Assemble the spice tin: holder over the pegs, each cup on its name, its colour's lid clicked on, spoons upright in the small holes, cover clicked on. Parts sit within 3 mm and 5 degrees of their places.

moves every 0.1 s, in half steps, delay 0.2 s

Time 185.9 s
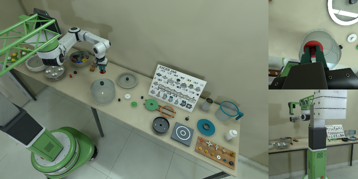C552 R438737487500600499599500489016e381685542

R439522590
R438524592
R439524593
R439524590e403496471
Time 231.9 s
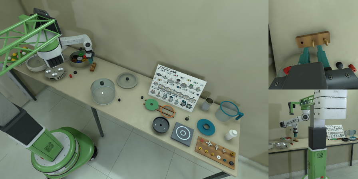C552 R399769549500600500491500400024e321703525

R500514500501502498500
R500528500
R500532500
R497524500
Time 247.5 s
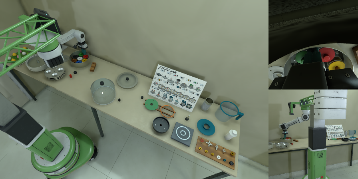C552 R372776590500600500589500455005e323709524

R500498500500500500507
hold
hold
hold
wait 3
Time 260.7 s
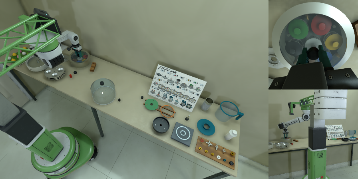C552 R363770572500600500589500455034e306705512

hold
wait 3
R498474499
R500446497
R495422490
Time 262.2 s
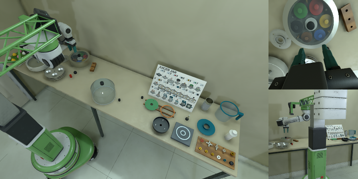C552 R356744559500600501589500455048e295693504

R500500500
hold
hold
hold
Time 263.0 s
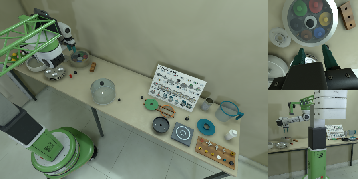C552 R356743559500600500589500455048e295693504

hold
hold
hold
hold
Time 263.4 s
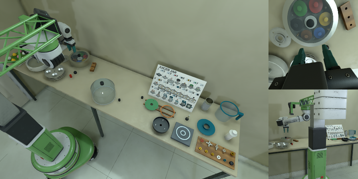C552 R356743559500600500589500455048e295693504

done
